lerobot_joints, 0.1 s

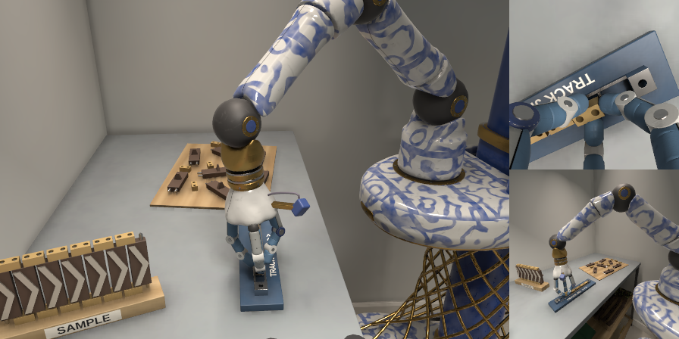R joints -13 42 13 86 -3 57 5, 523 216 891, -11 7 -99, 93 35 -8, 13, tips 0 -14 146, 12 7 146, -14 8 146. Torso joints 518. Base. Camera 678 843 1375, -21 -88 -43, -97 24 -1
{"j1.pos": -13.1, "j2.pos": 42.1, "j3.pos": 13.2, "j4.pos": 85.7, "j5.pos": -2.8, "j6.pos": 57.3, "j7.pos": 4.6, "grip.pos": 9, "thumb_x.pos": 0.0, "thumb_y.pos": -14.4, "thumb_z.pos": 146.3, "index_x.pos": 11.8, "index_y.pos": 6.7, "index_z.pos": 146.3, "middle_x.pos": -13.9, "middle_y.pos": 7.8, "middle_z.pos": 146.3, "t1.pos": 518.1, "forward.pos": 0.0, "left.pos": 0.0, "turn_left.pos": 0.0}

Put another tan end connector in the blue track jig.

{"j1.pos": -13.0, "j2.pos": 42.7, "j3.pos": 13.2, "j4.pos": 85.8, "j5.pos": -2.8, "j6.pos": 57.0, "j7.pos": 4.3, "grip.pos": 0, "thumb_x.pos": 0.0, "thumb_y.pos": -10.3, "thumb_z.pos": 144.8, "index_x.pos": 10.3, "index_y.pos": 5.5, "index_z.pos": 145.4, "middle_x.pos": -9.8, "middle_y.pos": 3.7, "middle_z.pos": 144.2, "t1.pos": 518.1, "forward.pos": -0.1, "left.pos": 0.2, "turn_left.pos": 0.0}
